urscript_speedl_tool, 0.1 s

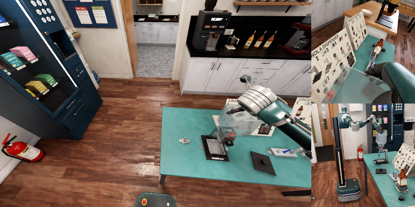R 438 406 317, 7 93 35, 100 -6 -4, 96, tips 18 -27 116, 21 108 123, 4 107 124, -13 107 122, -28 110 98. Base. Camera 821, 0 72 69, 100 0 0

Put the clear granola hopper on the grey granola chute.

speedl(in_tool([-0.010, 0.001, 0.002, 0.00, 0.00, 0.00]), a=5)
rq_move(0)
set_thumb([-0.019, -0.008, -0.003])
set_index([0.000, 0.000, 0.000])
set_middle([0.000, 0.000, 0.000])
set_ring([0.000, 0.000, 0.000])
set_little([0.000, 0.000, 0.000])
set_base([0.000, 0.000, 0.00])
